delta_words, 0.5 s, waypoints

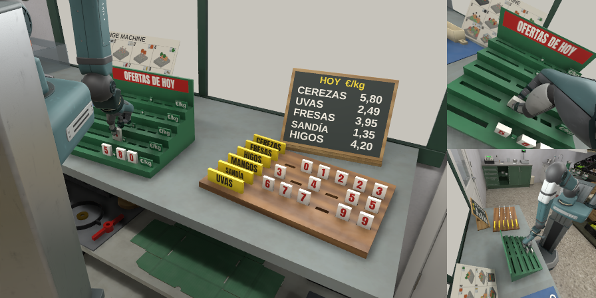R -312 480 950, -28 94 17, 48 -2 88, 0, tips 15 36 124, 16 56 126, 7 44 67. Base. Camera 567, 1 49 87, 100 -2 0

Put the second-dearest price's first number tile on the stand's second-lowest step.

R left 2 down 10 away 4 tipaway 4 tipright 1 open 1t500505498i501495498m500500500 B500500500
